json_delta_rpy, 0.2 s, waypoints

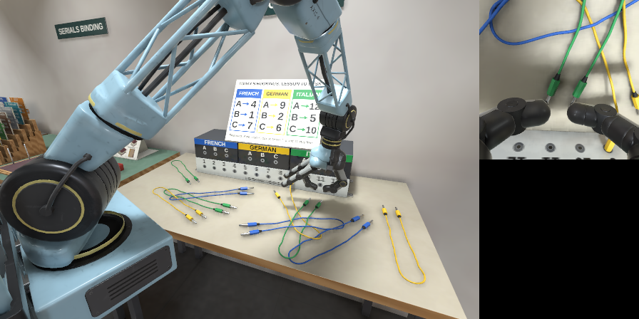R 744 -138 86, 7 14 -99, -44 89 10, 16, tips 0 -21 158, 30 125 157, 0 18 160, -30 125 157. Base. Camera 5 -466 501, 66 66 -36, 70 -72 -2

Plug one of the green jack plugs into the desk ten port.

{"arm": {"position": {"x": 0.2, "y": -0.4, "z": 0.3}, "rotation": {"roll": -0.1, "pitch": -0.1, "yaw": 0.0}, "thumb": {"thumb_x": 0.0, "thumb_y": 0.1, "thumb_z": 0.0}, "index": {"index_x": 0.0, "index_y": 0.3, "index_z": -0.2}, "middle": {"middle_x": 0.0, "middle_y": -0.1, "middle_z": 0.1}, "ring": {"ring_x": 0.0, "ring_y": 0.4, "ring_z": -0.2}}, "base": {"forward": -0.1, "left": 0.0, "turn_left": 0.0}}
